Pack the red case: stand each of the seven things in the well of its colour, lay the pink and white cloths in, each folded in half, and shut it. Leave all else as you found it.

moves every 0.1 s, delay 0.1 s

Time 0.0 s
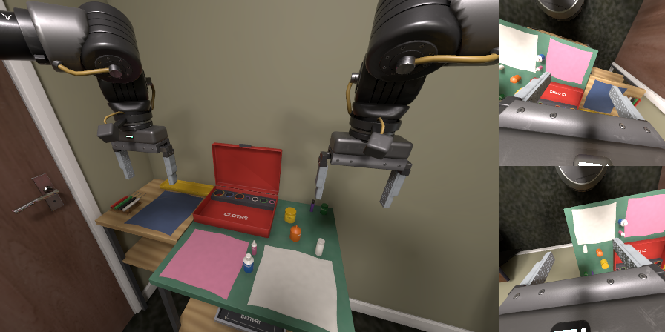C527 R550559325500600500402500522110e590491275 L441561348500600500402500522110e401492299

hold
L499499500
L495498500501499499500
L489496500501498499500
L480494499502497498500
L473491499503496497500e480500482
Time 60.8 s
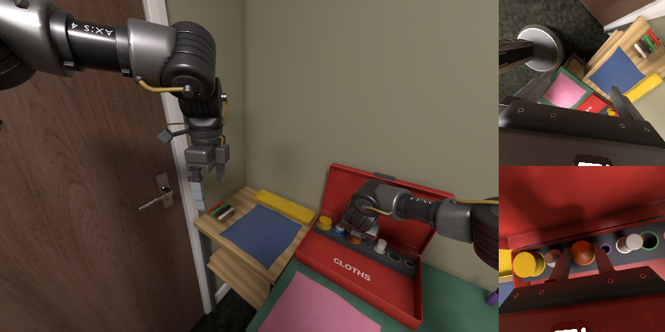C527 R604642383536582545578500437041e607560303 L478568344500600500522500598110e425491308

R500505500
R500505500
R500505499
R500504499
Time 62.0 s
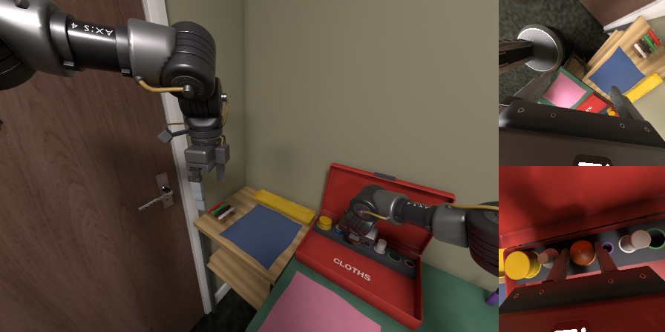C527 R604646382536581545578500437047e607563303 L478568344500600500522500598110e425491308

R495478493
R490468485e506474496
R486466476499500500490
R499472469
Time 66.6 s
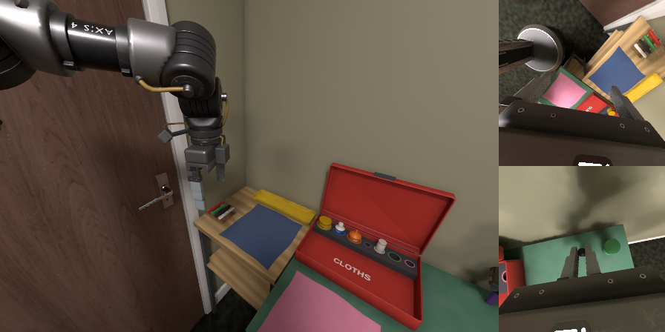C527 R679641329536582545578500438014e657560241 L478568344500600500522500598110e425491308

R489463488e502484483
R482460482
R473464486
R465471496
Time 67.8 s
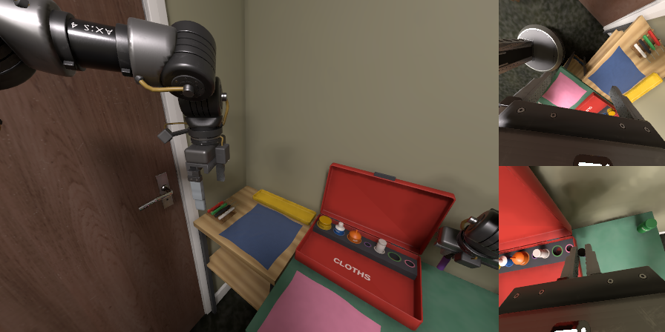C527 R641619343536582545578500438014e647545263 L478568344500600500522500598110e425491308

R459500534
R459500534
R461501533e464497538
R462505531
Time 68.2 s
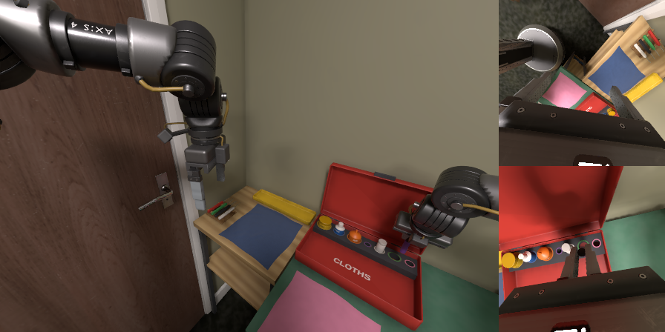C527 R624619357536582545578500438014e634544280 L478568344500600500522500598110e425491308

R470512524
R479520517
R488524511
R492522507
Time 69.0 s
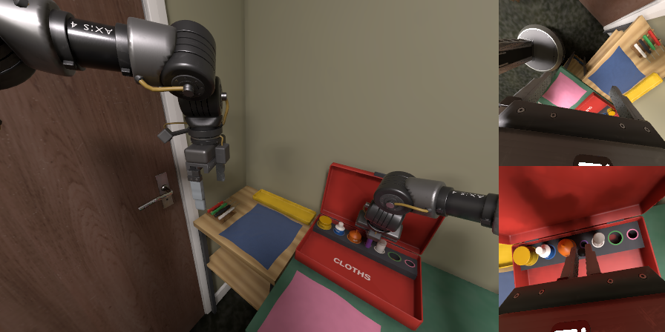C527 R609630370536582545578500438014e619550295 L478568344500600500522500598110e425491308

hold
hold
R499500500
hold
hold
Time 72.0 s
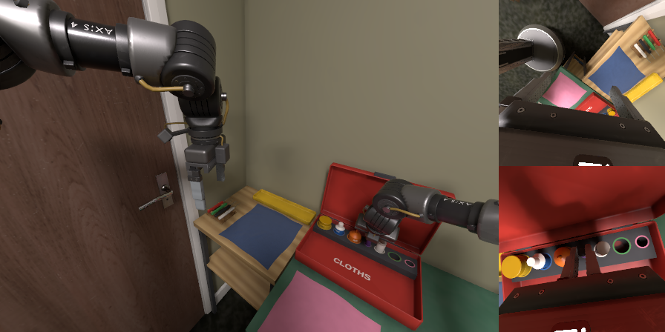C527 R613638375536582545578500438014e618556297 L478568344500600500522500598110e425491308

R500505500
hold
hold
R499501500500500500506
hold
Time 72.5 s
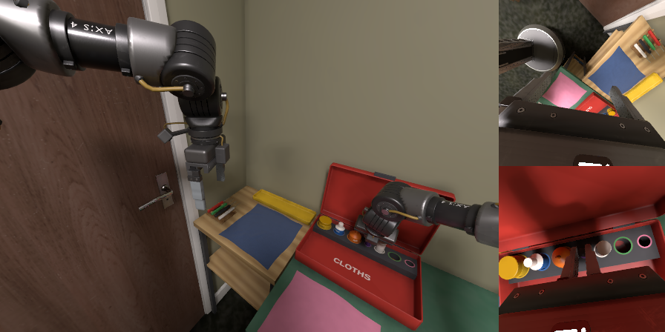C527 R613639375536582545578500438014e618557297 L478568344500600500522500598110e425491308

hold
hold
R499495497
R494485491
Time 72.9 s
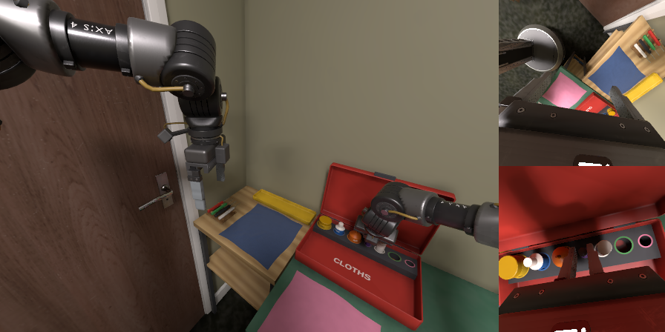C527 R613640375536582545578500438020e617558297 L478568344500600500522500598110e425491308

R491477483500500500532
R492474472e511478490
R502479465
R521488464
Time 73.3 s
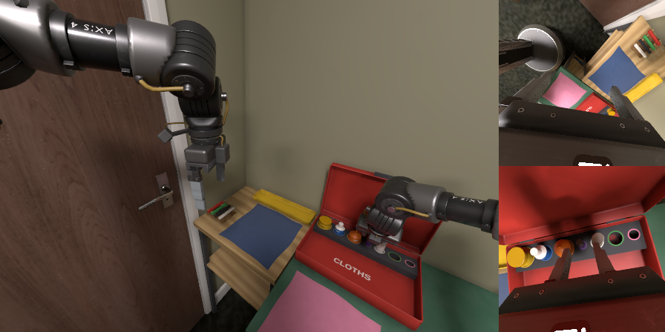C527 R610632368536582545578500438048e621551294 L478568344500600500522500598110e425491308

R537497464
R545501465
R545501466
R543500465e533500457
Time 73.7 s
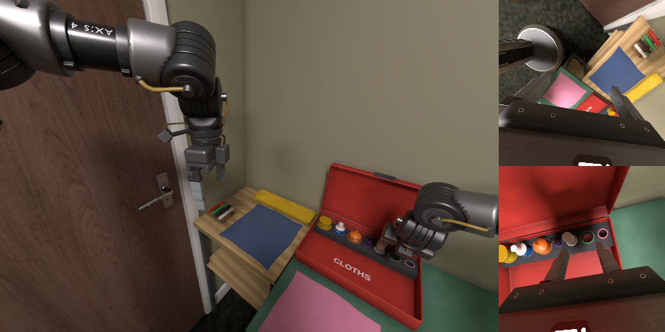C527 R622629353536582545578500438052e635549281 L478568344500600500522500598110e425491308

R542500465
R542500466
R544500466
R544500466
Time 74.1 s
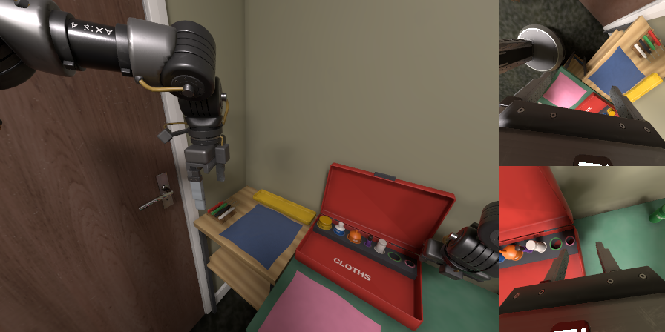C527 R641629339536582545578500438052e649550261 L478568344500600500522500598110e425491308

R543500466
R543500466
R542500467
R542500469e508507455
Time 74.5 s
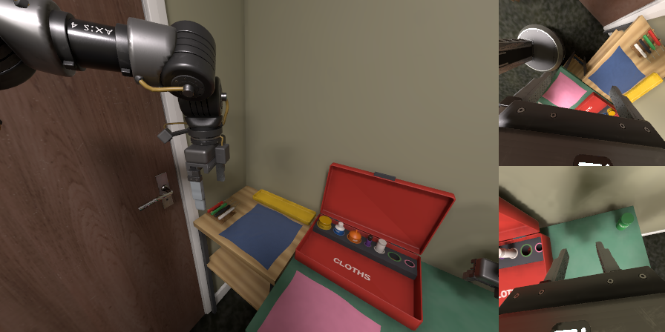C527 R659629325535582545578500438052e657554239 L478568344500600500522500598110e425491308

R542502474
R539504485
R533506495
R528506503
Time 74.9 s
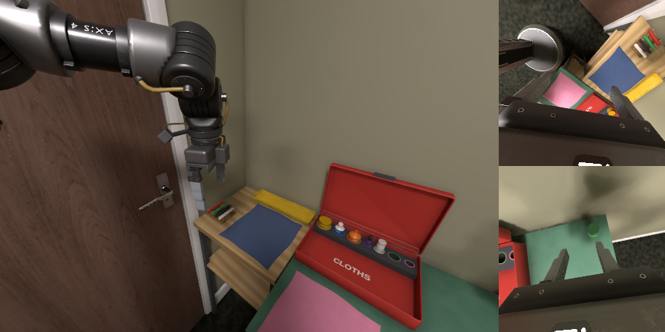C526 R676630314535582545578500438052e659558224 L478568344500600500522500598110e425491308

R521505506500500499500
R511502504
hold
hold
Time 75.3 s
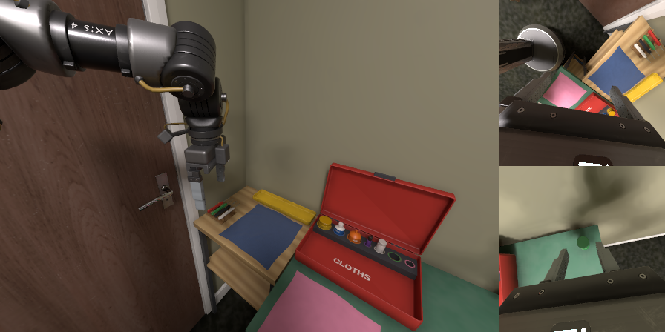C527 R685633315536582545578500438052e659559225 L478568344500600500522500598110e425491308

hold
hold
hold
R500500500
hold
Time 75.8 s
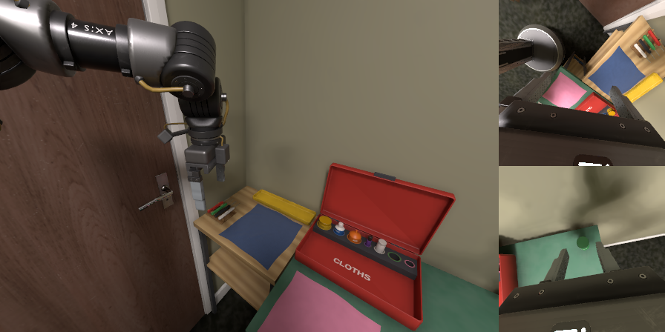C527 R685632315536582545578500438052e659559225 L478568344500600500522500598110e425491308

hold
R503510504
R507520509
R509524511500500501500
R508523510
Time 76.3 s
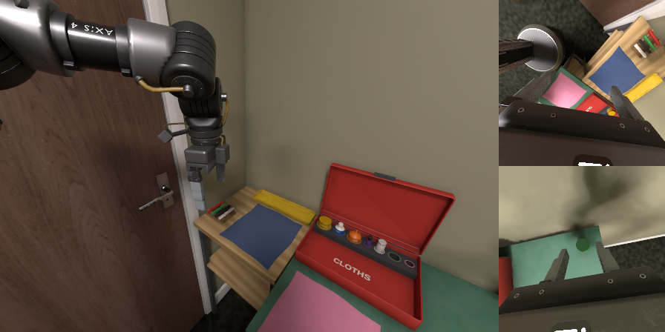C527 R687638318536582545578500438052e659560228 L478568344500600500522500598110e425491308

R505520507
R503515504
R502508502
hold
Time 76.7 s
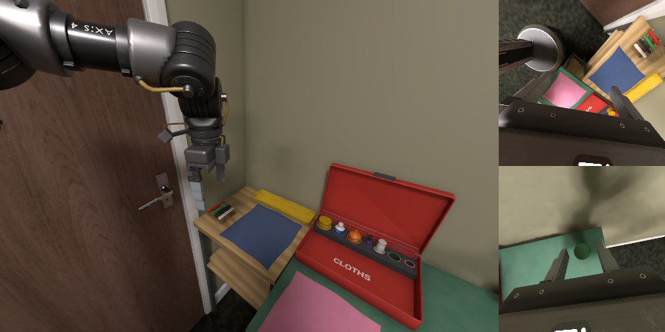C527 R690646320535582545578500438052e659562233 L478568344500600500522500598110e425491308

hold
R500499500500500500475
hold
hold
hold
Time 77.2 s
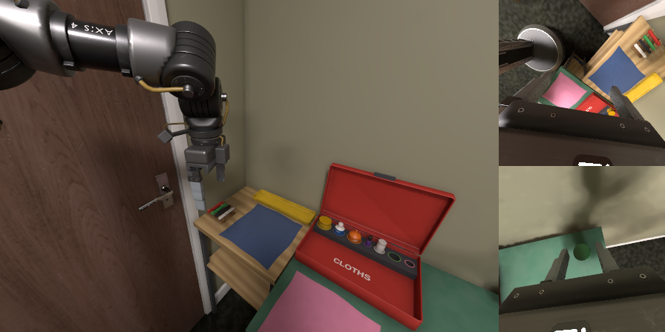C527 R690646321535582545578500438043e659563233 L478568344500600500522500598110e425491308

hold
R499500500500500500496
R499498500
R498486498
R496471495e501488489
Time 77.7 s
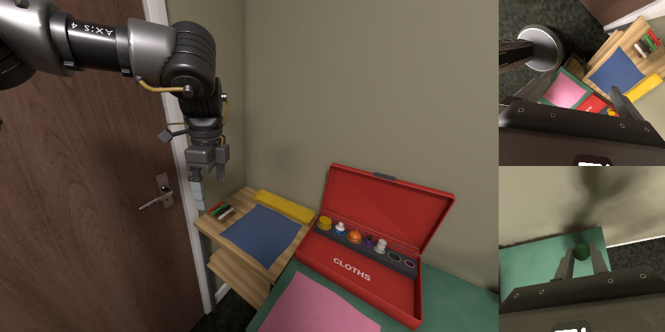C527 R690646321535582545578500438029e659562233 L478568344500600500522500598110e425491308

R489462486
R480459480
R470464485
R462471498
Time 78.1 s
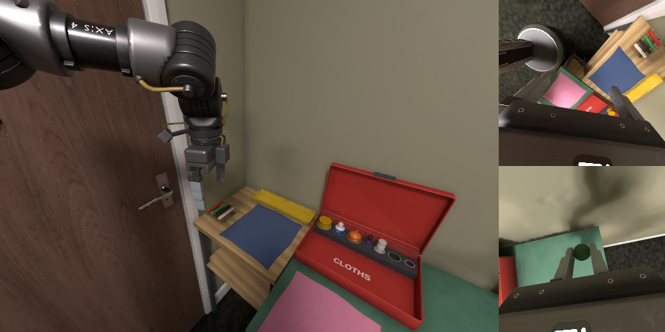C527 R685631316535582545578500438029e659558225 L478568344500600500522500598110e425491308

R458484516
R456495530e494484541
R456500537
R457500536
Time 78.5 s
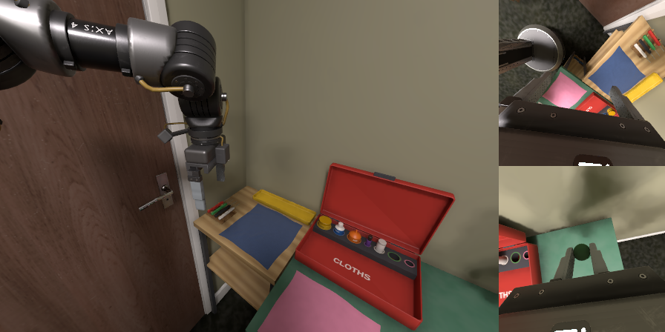C526 R668623321535582545578500438029e658554232 L478568344500600500522500598110e425491308

R457500535
R457499535
R457500535
R457501536
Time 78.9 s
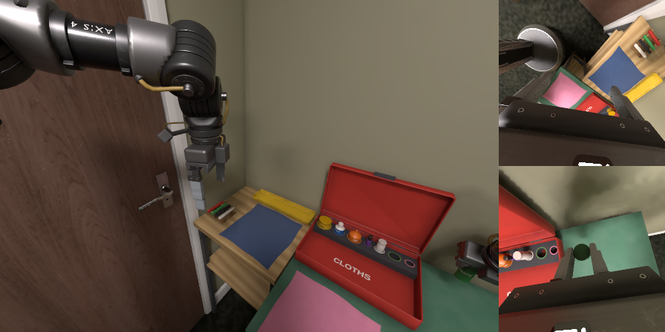C527 R650623336535582545578500438029e652549253 L478568344500600500522500598110e425491308

R458501536e472493548
R460504533e470495545
R468512526
R477519519
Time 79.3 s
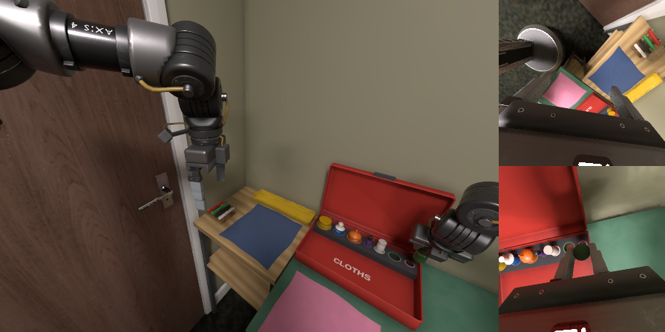C527 R633624351535582545578500438029e641547273 L478568344500600500522500598110e425491308

R486523512
R491523507
R496515503
hold
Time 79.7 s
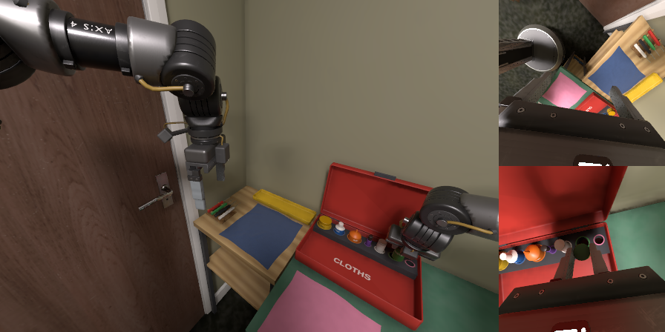C527 R625633357535582545578500438029e635552281 L478568344500600500522500598110e425491308

hold
hold
hold
hold
